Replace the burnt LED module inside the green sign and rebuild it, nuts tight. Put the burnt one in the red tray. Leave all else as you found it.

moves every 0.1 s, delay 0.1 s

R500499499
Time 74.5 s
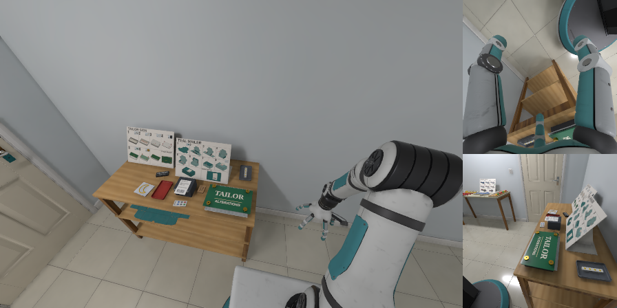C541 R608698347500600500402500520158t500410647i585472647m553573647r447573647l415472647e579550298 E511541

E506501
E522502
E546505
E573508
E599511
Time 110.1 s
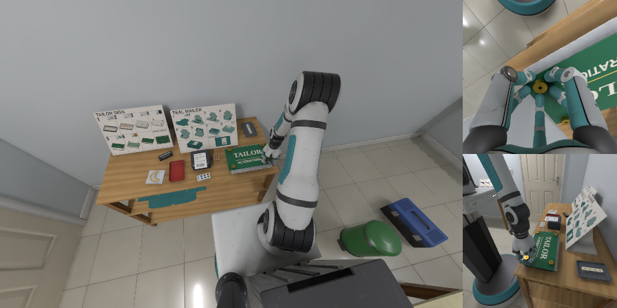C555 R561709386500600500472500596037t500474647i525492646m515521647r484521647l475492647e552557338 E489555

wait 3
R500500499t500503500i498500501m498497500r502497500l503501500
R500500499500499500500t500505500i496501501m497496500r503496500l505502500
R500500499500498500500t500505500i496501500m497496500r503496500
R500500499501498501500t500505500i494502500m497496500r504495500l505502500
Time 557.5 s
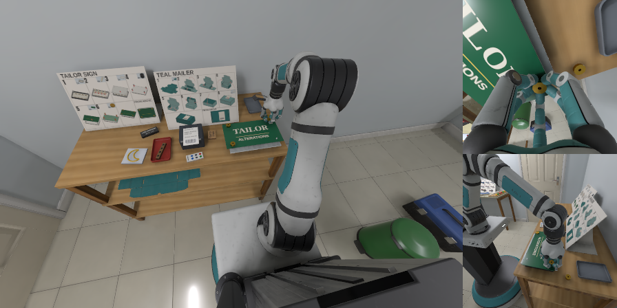C555 R553648416500600500599500516021t500482646i517494647m511515646r490515647l482495646e544543323 E489555

R500499498500553500500
R500499498500553500500
R500499498500554500500
R500499498500554500500
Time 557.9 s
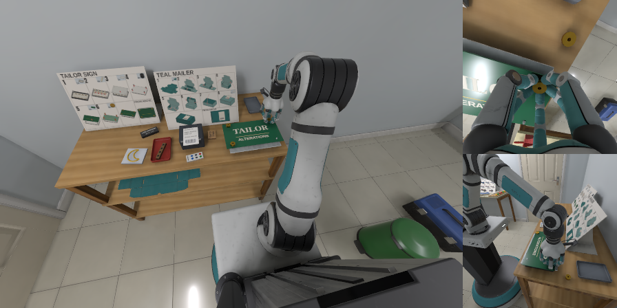C555 R553648416500600500580500440021t500481646i517494647m511514646r490515647l482495646e544543323 E489555

R500499498500553500500
R500499499500552500500
R500499499500548500500
R500499499500530500500
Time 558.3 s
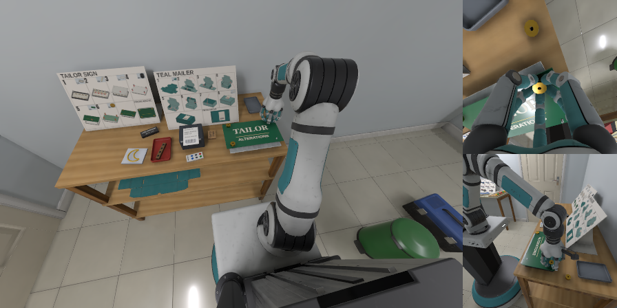C555 R553648416500600500524500403021t500482646i517494647m511515646r490515647l482495646e544543323 E489555

Rm492491494r508489493l511503495
Rt500507496i489505494m493492495r507491494l509503496
Rt500506497i491504495m494494496r506493495l507502496
hold
Rr506492495l508502496
Rt500503499i495502498m497497499r503496498l504501499
Rt500500499i499500500m500499500r500499500l500500501
R500499499500499501500t500499500i501500500m500501500r500501500
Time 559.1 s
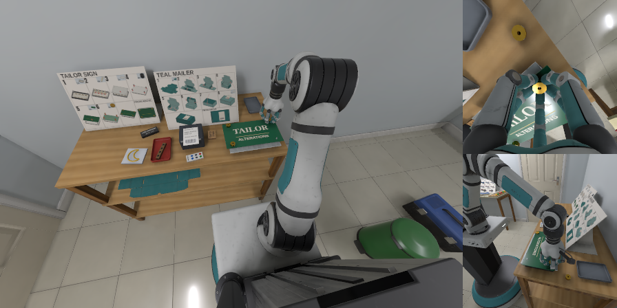C555 R553648416500600500507500400022t500481646i517494647m511515647r489516647l481495647e544543323 E489555

R500499499500498501500r500501500l499500500
R500499499500487500500t500499500i501500499m500501499r500501500l499500499
R500499499500468500500m501501499r499501499
R500499499500454500500t500495499i505498499m503504499r497504499l495498499
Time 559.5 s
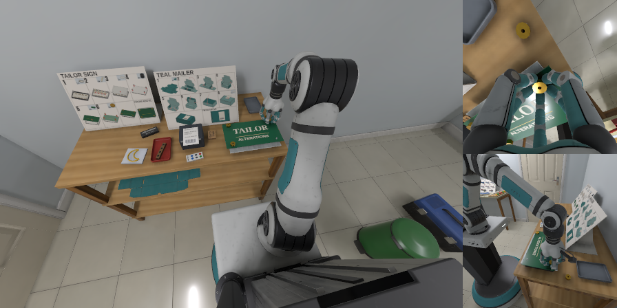C555 R553648416499600500530500405025t500479646i519494647m512516646r489517647l480495646e544543324 E489555

R500499499501449500500t500494500i507497499m504505500r496504500l495498500
R500499499501448500500t500496500
R501499499500448500500i503499501l498499501
R501500499500447500500i500500501m500501500
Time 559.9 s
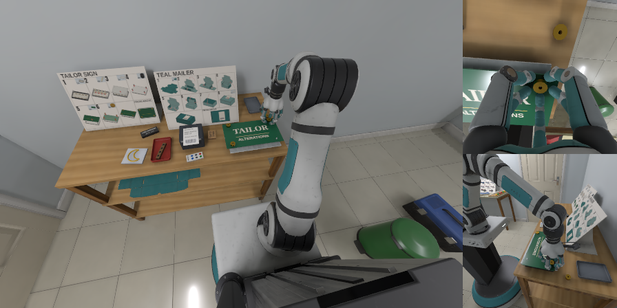C555 R553648416500600500588500453036t500474646i526492646m515521646r485520647l475493646e544543324 E489555

R501500500500447500500l500499500
R500499499500447500500
R500499499500446500500
R500499499500446500500
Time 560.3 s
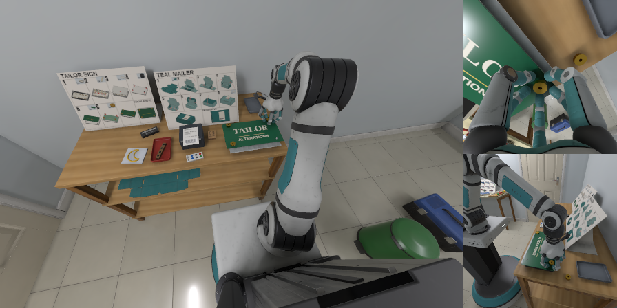C555 R553648416500600500598500521036t500474646i525492647m515521646r485521647l475492647e544543324 E489555

R501499500500447500500
R501499499500447500500
R500499499500447500500
R500499499500446500500
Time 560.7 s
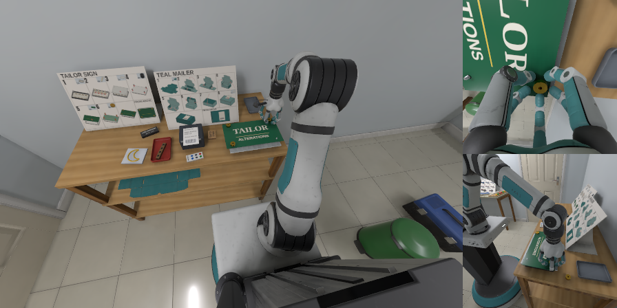C555 R553648416500600500544500590036t500474646i525492647m515521646r485521647l475492647e544543324 E489555

R500499499500446500500
R500499499500447500500
R500499500500447500500
R501499500500448500500
